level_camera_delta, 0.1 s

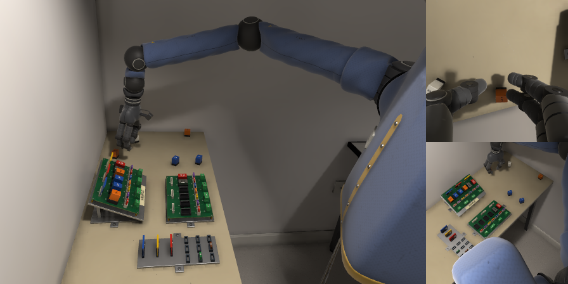R -298 669 1202, -13 99 3, -27 -1 -96, 33, tips 0 -29 177, 15 27 179, -15 27 178. Base. Camera 748, 3 47 88, 100 -7 0

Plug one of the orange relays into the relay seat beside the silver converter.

R464504509494531507501t500500500i500500500m500500500 B500500500
